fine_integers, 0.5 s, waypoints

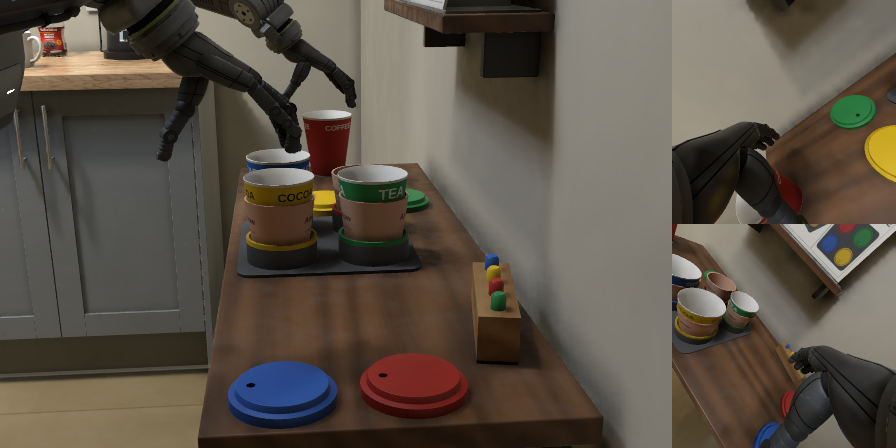R 429 -299 202, 0 0 -100, 97 26 0, 81, tips 13 -21 98, 18 99 98, 3 99 100, -10 99 97, -24 97 79. L 552 321 140, 0 0 -100, -99 -15 0, 81, tips 13 20 98, 17 -99 98, 3 -99 100, -11 -99 97, -23 -94 81. Base. Camera 472 -1075 370, 7 95 -30, 100 -8 -1
42899,-29943,20189,-19118,-24917,-59,8060,1287,-2055,9812,1780,9906,9836,293,9892,9981,-1041,9936,9655,-2366,9679,7902,55165,32086,13978,23792,-20499,-68,8060,1298,1979,9805,1728,-9859,9849,285,-9866,9994,-1088,-9909,9683,-2318,-9444,8093,0,0,0

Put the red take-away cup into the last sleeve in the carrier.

42910,-29905,20190,-19123,-24917,-46,8060,1290,-2070,9804,1785,9944,9798,301,9873,10032,-1083,9850,9718,-2370,9715,7911,57235,40529,13566,23667,-20753,-22,8060,1248,2078,9789,1733,-9855,9853,289,-9869,9989,-1084,-9924,9677,-2375,-9642,7860,-3,13,3
